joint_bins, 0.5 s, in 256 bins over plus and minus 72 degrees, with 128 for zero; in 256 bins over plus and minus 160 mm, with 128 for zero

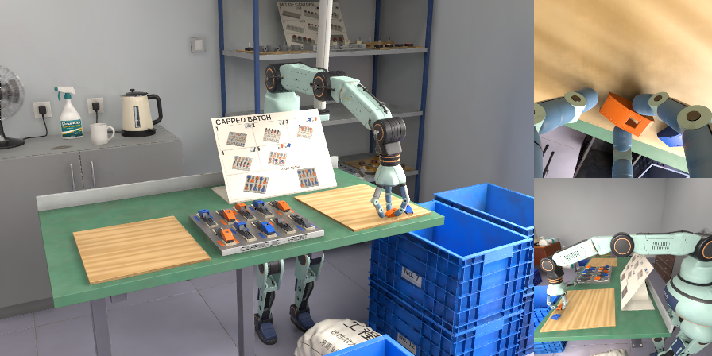R joints 0 78 29 4 66 -94, 710 10 25, 4 6 -100, -3 100 6, 32, tips 0 -34 147, 17 9 147, -17 9 147. Torso joints 311. Base. Camera 1960 -977 603, -87 40 -29, 42 91 -1

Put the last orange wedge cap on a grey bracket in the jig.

128 124 132 128 128 128 32 128 128 128 128 128 128 128 128 128 128 128 128 128
